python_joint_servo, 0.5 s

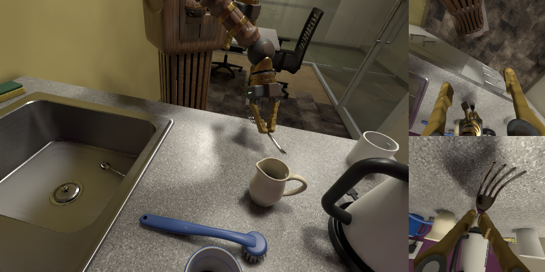R joints 100 -1 38 59 -93 -41 85, 682 -93 975, 55 -13 -83, 22 98 0, 6. L joints 114 13 73 102 110 75 -97, 404 2 1119, 0 0 -100, 0 100 0, 100. Torso joints 514. Camera 952 -508 1309, -62 46 -64, 53 84 8
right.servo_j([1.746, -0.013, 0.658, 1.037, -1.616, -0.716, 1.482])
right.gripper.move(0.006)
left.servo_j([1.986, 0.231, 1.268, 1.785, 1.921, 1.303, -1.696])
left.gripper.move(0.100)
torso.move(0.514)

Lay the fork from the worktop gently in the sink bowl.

right.servo_j([1.932, 0.257, 0.519, 1.499, -1.945, -0.562, 1.732])
right.gripper.move(0.000)
left.servo_j([1.985, 0.230, 1.267, 1.785, 1.920, 1.302, -1.695])
